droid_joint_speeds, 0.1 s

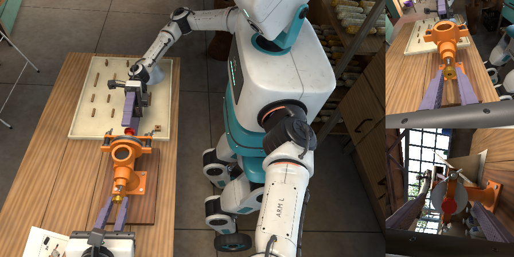R joints 63 36 -87 96 -3 29 -22, 445 103 159, 2 100 0, 0 0 -100, 104. L joints 108 72 -123 76 -20 82 78, 447 317 159, -2 -86 -50, -100 2 1, 27. Torso joints 355. Base. Camera 305 577 835, -6 -59 -80, -100 2 6

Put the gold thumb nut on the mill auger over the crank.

[-0.01, -0.15, 0.00, -0.03, -0.02, -0.12, 0.00, 0.18, 0.02, 0.00, 0.02, 0.14, -0.02, -0.11, 0.09, 1.00, 0.000, 0.000, 0.000, 0.00]
